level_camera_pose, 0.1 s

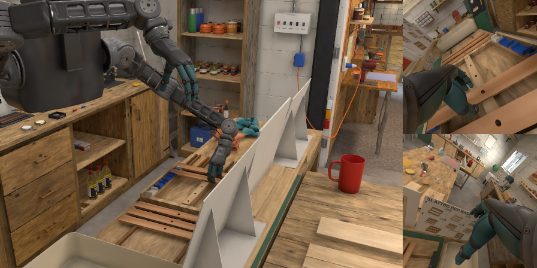R -56 276 1044, 0 100 0, 76 0 -65, 96, tips 15 -12 123, 21 106 124, 4 106 125, -13 107 122. L 70 795 1570, -4 100 1, 39 0 92, 45, tips 15 -17 124, 24 -76 125, 6 -77 125, -10 -41 65. Base. Camera 866, 1 35 93, 100 -2 0
R486569511500600500576500435096t500500500i500500500m500500500r500500500 L518699642496600501539500592045t500500500i500500500m500500500r500500500 B500500500

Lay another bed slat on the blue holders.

L517694641496600501539500592043t500499500i500501500m500501500r500500501
